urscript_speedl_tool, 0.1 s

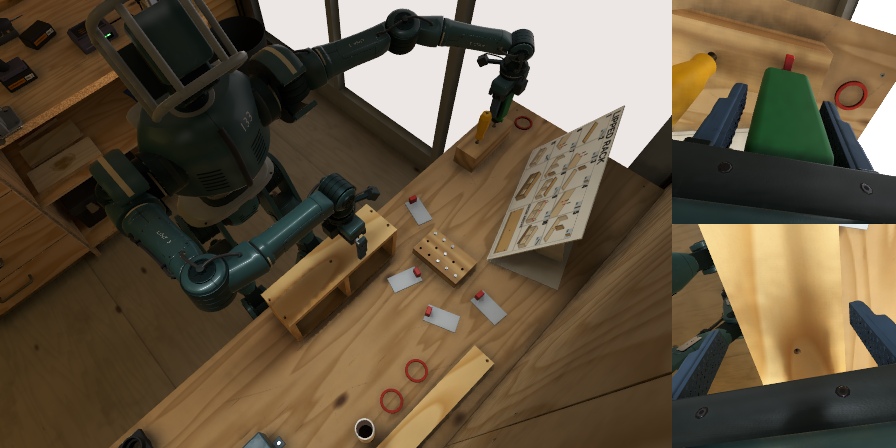R -57 953 489, 1 100 1, 69 0 -73, 110. L 401 991 923, 1 100 0, 71 0 70, 64. Base. Camera 1147, -7 87 49, 100 8 0

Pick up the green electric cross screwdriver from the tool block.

speedl(in_tool([0.000, 0.000, 0.000, 0.00, 0.00, 0.00]), a=5) # right
rq_move(0) # right
speedl(in_tool([0.000, 0.000, 0.000, 0.00, 0.00, 0.00]), a=5) # left
rq_move(108) # left
set_base([0.000, 0.000, 0.00])
